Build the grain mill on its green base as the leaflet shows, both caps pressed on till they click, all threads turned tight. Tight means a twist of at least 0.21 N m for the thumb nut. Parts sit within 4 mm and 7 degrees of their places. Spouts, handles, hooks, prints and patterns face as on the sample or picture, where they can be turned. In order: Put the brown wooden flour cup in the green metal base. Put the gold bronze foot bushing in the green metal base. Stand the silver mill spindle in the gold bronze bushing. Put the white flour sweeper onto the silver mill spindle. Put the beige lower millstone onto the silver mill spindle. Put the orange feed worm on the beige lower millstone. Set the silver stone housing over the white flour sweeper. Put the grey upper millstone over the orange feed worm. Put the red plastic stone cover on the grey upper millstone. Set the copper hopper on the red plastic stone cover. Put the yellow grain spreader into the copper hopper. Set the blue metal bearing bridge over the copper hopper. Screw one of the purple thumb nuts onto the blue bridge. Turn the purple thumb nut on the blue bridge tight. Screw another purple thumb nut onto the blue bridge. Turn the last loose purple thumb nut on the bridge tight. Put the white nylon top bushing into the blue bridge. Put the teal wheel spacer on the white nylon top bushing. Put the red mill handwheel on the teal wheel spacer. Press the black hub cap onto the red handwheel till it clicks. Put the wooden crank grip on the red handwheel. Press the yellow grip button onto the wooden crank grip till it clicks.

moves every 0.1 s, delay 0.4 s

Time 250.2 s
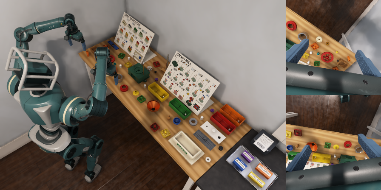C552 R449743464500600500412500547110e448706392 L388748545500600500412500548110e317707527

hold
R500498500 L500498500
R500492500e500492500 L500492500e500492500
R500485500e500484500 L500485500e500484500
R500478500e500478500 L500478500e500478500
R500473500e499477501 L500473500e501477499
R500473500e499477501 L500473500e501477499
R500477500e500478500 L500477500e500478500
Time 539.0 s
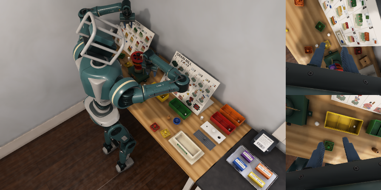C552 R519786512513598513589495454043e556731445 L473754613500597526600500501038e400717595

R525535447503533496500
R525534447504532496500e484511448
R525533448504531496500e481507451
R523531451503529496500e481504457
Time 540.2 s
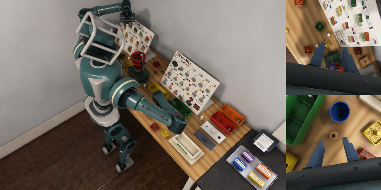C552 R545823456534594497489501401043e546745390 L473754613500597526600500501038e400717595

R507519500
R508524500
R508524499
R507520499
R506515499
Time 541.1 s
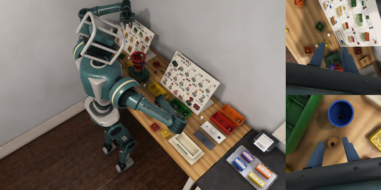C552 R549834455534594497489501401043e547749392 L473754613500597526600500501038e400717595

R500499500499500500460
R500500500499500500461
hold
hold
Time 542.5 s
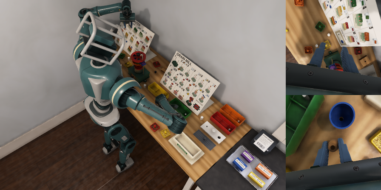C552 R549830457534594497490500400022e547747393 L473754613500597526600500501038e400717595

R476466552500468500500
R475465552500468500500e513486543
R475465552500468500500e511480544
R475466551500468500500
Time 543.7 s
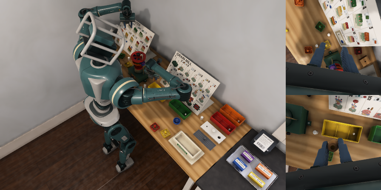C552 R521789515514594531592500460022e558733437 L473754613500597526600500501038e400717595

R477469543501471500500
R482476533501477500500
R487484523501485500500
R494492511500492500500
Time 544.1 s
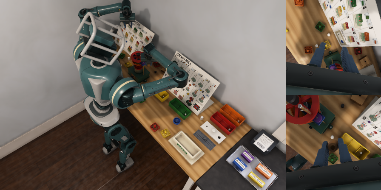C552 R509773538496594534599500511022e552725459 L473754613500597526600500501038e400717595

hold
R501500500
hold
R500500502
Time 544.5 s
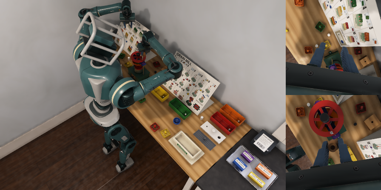C552 R502764551486594532592500539022e546723469 L473754613500597526600500501038e400717595

R497501508
R494502514
R494505512
R497506507501501499500
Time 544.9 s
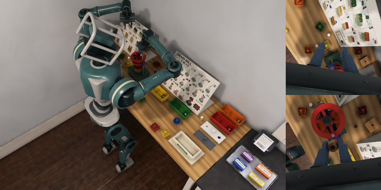C552 R502764551486594531592500540022e546723469 L473754613500597526600500500038e400717595

R499504502
hold
hold
hold
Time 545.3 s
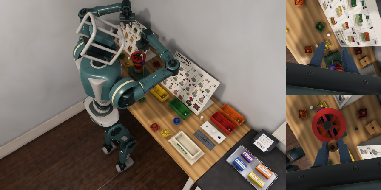C552 R500765556486594531592500540022e544724474 L473754613500597526600500501038e400717595

R500502500
R500503500
R500505500
R500506500
R500505500
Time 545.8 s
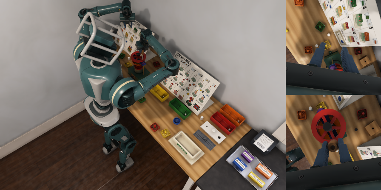C552 R500766556487594532592499539022e544724474 L473754613500597526600500501038e400717595

hold
hold
hold
R500509500
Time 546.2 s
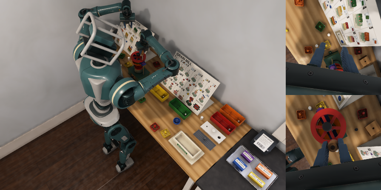C552 R500767556487594532592499539022e544725474 L473754613500597526600500501038e400717595

R500518500
R500524500
R500523500
R500521500
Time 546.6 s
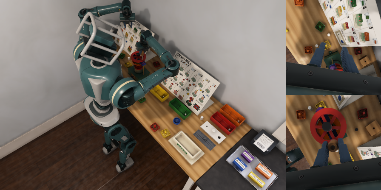C552 R500768556487594532592499539022e544725474 L473754613500597526600500501038e400717595

R500515500
R500509500
R500503500500499500511
hold
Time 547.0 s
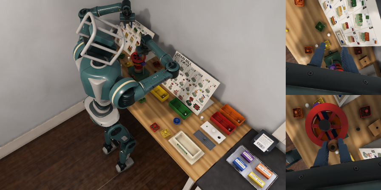C552 R500778556487594532592499539022e545730474 L473754613500597526600500501038e400717595

hold
hold
hold
hold
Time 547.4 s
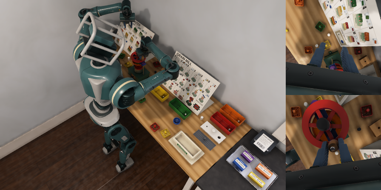C552 R500781556487594532592499540028e545732473 L473754613500597526600500501038e400717595

R500490500 L494509500499502500500
R501479499500501500500 L488521500498505501500
R505470495500502500500 L479535500497509501500
R509469489500503500500 L473544500496511501500
R520483475500506500500 L469550499495512501500
R530502462500510500500e521496459 L468553499495513502500
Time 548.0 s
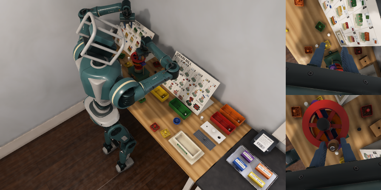C552 R500780556486594532592500540033e545731474 L472755613500597525600500500038e399718595

R536514455499513501500 L468554499495514502500
R536514454499513501500 L468553498495514502500
R535515454499513500500 L467553499495513502500
R535514454500513500500 L467553499495513502500
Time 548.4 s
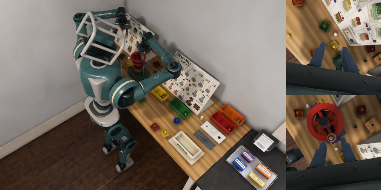C552 R504769551488594533593499536033e548726468 L462772613502598520599501485038e387726594

R534514456500512500500 L467553499495513501500
R532513460499511500500 L467553499495513501500
R524510469499508500500 L468551500495512502500
R516507479499505500500 L470547500495512502500
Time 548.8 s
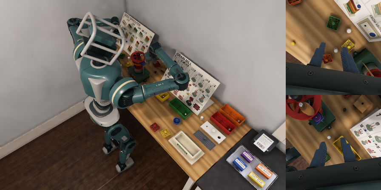C552 R521775530495594534599500515033e557729440 L447797612502599511593503464038e372735588

R508504490500503500500 L477537500497509501500
L485525500498506500500
L493512500499503500500
L498504500
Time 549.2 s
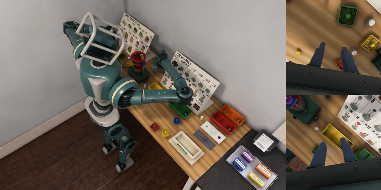C552 R532780514499594535600500501033e558732424 L433819612501600503585501447038e367738585

hold
hold
B499500500
B492504500
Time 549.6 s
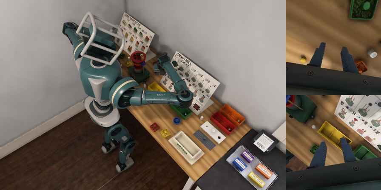C552 R534780513500594535600500499033e557732423 L428828612500600500580500440038e367738585

B479511501
B464518501
B454523501
B451524501
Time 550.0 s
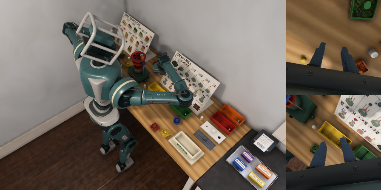C552 R533781513500594535600500499033e556732423 L427828612500600500580500440038e366738585

B455523501
B465518501
B480511501
hold
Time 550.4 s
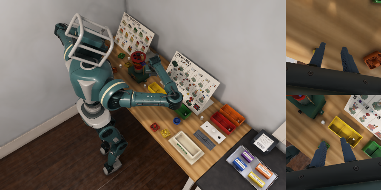C552 R514780509500594535600500500033e538732419 L408828608500600501581500441038e347738581

hold
hold
hold
hold
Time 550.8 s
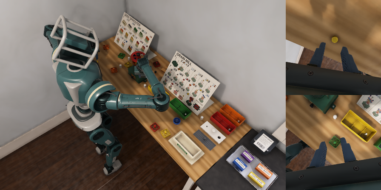C552 R502780507500594535600500500033e527732417 L395828605501600501581500441038e335738578

hold
hold
L500509500
L500519500
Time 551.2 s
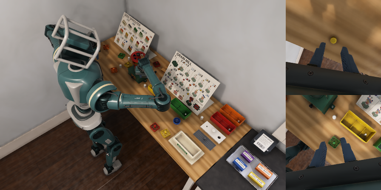C552 R503780507500594535600500500033e528732417 L397828605500600500581500441038e336738578

L501525500
L502524501
L501520501
L500516500
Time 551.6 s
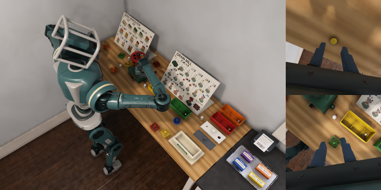C552 R503780507500594535600500500033e527732417 L397830605500600500581500441038e336738578

hold
L500503500
hold
L500500500500500500463
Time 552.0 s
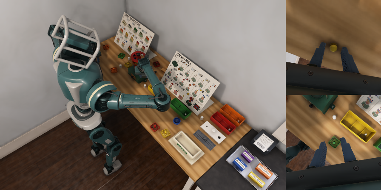C552 R503780507500594535600500500033e527732417 L397839606500600500581500441038e341740581

hold
hold
hold
hold
hold
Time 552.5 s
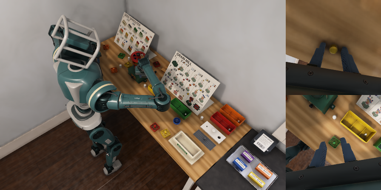C552 R503780507500594535600500500033e527732417 L397841605500600500581500441034e342741582

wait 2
L501488500
L505476498500501500500
L519469491500507500500
L534469483500514500500
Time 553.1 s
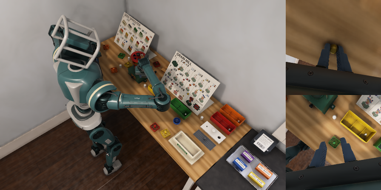C552 R503780507500594535600500500033e527732417 L397841605500600500581500441017e342741582

L546468478500518501500
L551467476500519501500
L553466474500519500500e533494515
L552466474500520500500e537492514
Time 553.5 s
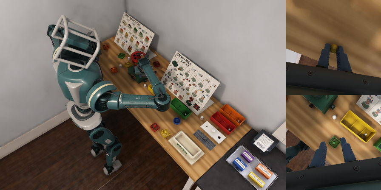C552 R503780507500594535600500500033e527732417 L400833604501600501578500438017e340740581

L552466474499520500500e542490514
L553466474499520500500
L553466475500519500500
L552466475500519500500
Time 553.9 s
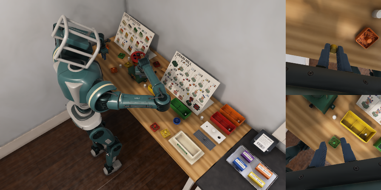C552 R503780507500594535600500500033e527732417 L423817593500600501556501417017e354738587

L552466475500519499500
L552466474500520499500
L553466474500520500500
L552466474500520500500e554483489
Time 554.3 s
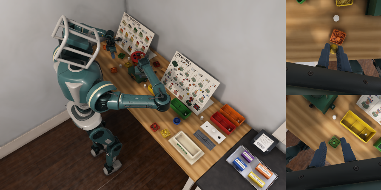C552 R503780507500594535600500500033e527732417 L442805583500600501534501406017e369734590

L553466475500519500500e554482484
L552466475500519500500
L551467475500519500500
L547469477500518499500
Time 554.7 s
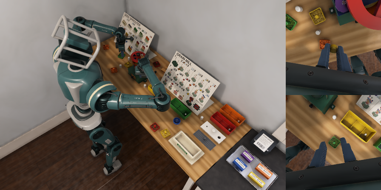C552 R503780507500594535600500500033e527732417 L466789571500600501503501400017e396727588

L537476482500514499500
L525484488500510499500
L513492494
hold
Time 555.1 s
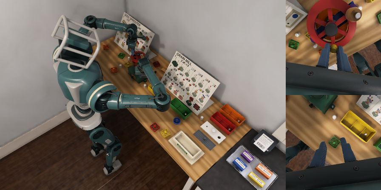C552 R503780507500594535600500500033e527732417 L488775561499600500475500403017e417721578

hold
hold
hold
hold
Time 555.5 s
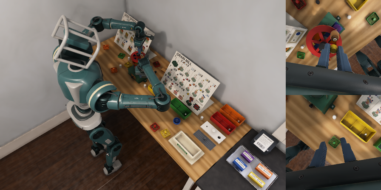C552 R503780507500594535600500500033e527732417 L497769556500600500464500407017e424720574

L500500501
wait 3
L506501498
L511502496
L510504495
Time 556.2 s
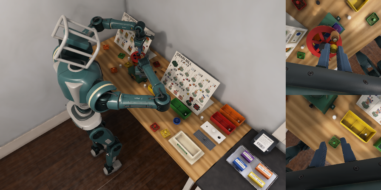C552 R503780507500594535600500500033e527732417 L497769557501600500464500407017e424720574

L505506497500501500500
hold
hold
hold
hold
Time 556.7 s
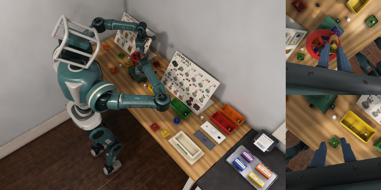C552 R503780507500594535600500500033e527732417 L500770555500600500464500407017e427721571

L500502500
L500503500
L500504500
L500504500
L500504500
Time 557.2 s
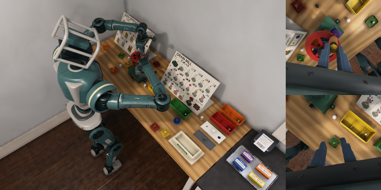C552 R503780507500594535600500500033e527732417 L500771555500600500463500407017e427721571

L500504501
hold
L500501500
hold
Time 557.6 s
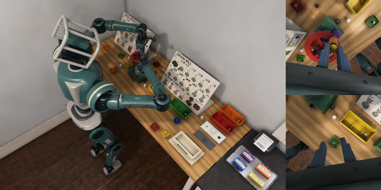C552 R503780507500594535600500500033e527732417 L500773555500600500463500407017e427722572

hold
hold
hold
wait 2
L500503500
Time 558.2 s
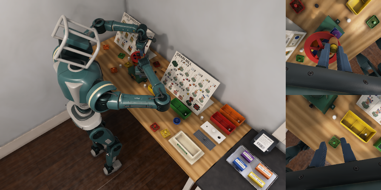C552 R503780507500594535600500500033e527732417 L500774555500600500463500407017e427722572

L500506500
L499509500
L499510501
L499512502
L498514502
L498514503
hold
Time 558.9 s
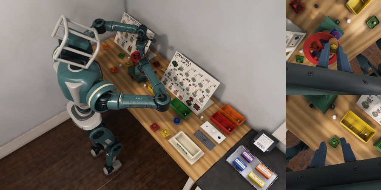C552 R503780507500594535600500500033e527732417 L501775555501600500463501407017e427723572

hold
L498507503
L498501503
L498496503
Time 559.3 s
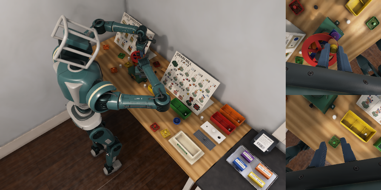C552 R503780507500594535600500500033e527732417 L501776554502600500463501407017e427723572

L499493501
L499493500
hold
hold
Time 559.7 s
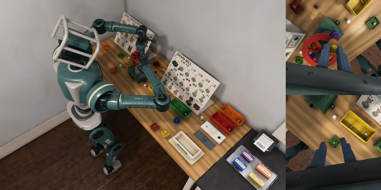C552 R503781507500594535600500500033e527732417 L501775555501600500463501407017e427723572

hold
L500501500
L500503500500500500510
hold
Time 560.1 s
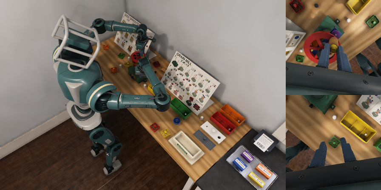C552 R503780507500594535600500500033e527732417 L500774555500600500463500407017e427722572

L500502500
hold
hold
hold
R500500500500500500540 L499489500
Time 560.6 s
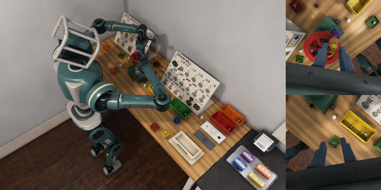C552 R503780507500594535600500500033e527732417 L500774555501600500463500407027e427723572

R500500500500500500540 L494478500500500500540
R500500500500500500540 L477473499500500500540
R500500500500500500533 L457477499500500500540
L446480500500499500540
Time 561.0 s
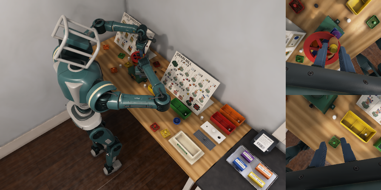C552 R503780507500594535600500500038e527732417 L500773555500600500463500407027e427722572

L445484500e456489521
L456490499
L470496499
R500500500 L484500499
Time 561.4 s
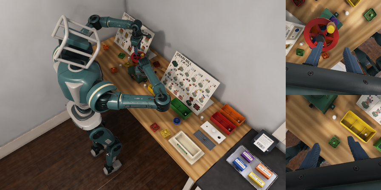C552 R503780507500594535600500500069e527732417 L489764555501600500463500407053e419718576

hold
hold
hold
hold
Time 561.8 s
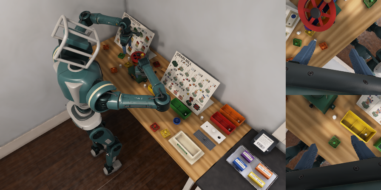C552 R503780507500594535600500500080e527732417 L472761555501600500464501407079e404715583

hold
hold
hold
hold
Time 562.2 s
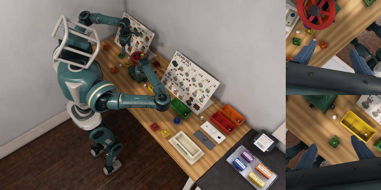C552 R503780507500594535600500500080e527732417 L472761555500600500464500407079e403715584

hold
hold
hold
hold
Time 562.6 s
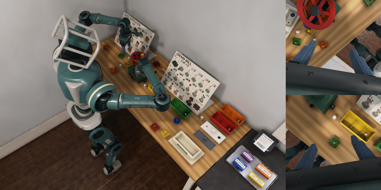C552 R503780507500594535600500500080e527732417 L472761555500600500464500407079e403715584

hold
hold
hold
hold
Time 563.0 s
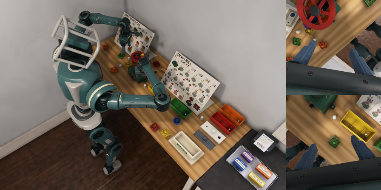C552 R503780507500594535600500500080e527732417 L472761555500600500464500407079e403715584

done
